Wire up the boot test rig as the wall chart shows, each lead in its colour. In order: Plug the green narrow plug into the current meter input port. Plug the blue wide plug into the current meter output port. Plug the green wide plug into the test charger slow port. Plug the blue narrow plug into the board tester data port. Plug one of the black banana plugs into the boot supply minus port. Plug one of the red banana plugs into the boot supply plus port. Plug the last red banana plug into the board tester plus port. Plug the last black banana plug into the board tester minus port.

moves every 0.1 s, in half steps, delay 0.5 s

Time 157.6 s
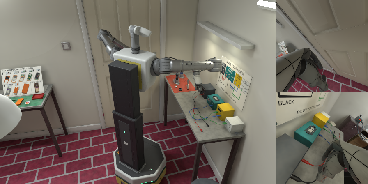C532 R627747644502599517507516402010t517534622i518572623m507548574r489545566e635660587 L451730726502600505582502443010t517468622i518431624m507453580r489457571e403631727

R485484393m500500501 L625510477502540499500
R493490391 L623512469502540499500
R496494392 L621512461502540499500
R496496392 L617510454502538499500
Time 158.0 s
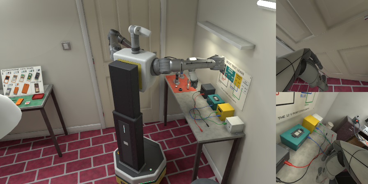C532 R614734634502599517507517402011t517531622i518570624m507547579r489543571e636652580 L478733729503600504562501422010t517468622i518431624m507453580r489457571e427635735

R495496390 L615510447502538499500e612510478
R495494390 L611510440503538501500e609510473
R496492392 L602510437503536501500
R496494392 L591510437503534501500
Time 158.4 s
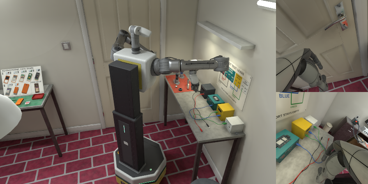C532 R612731613502599517507517402011t517531622i518570624m507547580r489543571e635646561 L504735724503600504537502407010t517468622i518431624m507453580r489457571e451638737

R495494395 L571508446502528499500
R493492398 L549504461502520499500
R494492412 L528502477500512500500
R495494431e452464456
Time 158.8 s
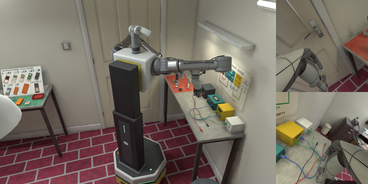C532 R611730590501599517507517402011t517531622i518570624m507547580r489543571e629637541 L529738712502600504511504401010t517468622i518431624m507453580r489457571e474641732

R496496456 L499500498
R496498481
hold
L498500501
